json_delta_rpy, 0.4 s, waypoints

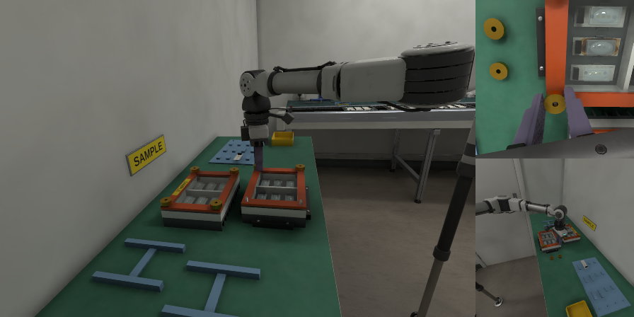R 810 -85 67, 0 1 -100, -1 100 1, 24. Base. Camera 865 578 346, 1 -93 -36, -100 2 -6

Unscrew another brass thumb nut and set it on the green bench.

{"arm": {"position": {"x": 0.3, "y": 0.1, "z": 0.2}, "rotation": {"roll": -0.1, "pitch": -0.2, "yaw": 45.8}, "grip": 0.00}, "base": {"forward": 0.2, "left": 0.0, "turn_left": 0.0}}
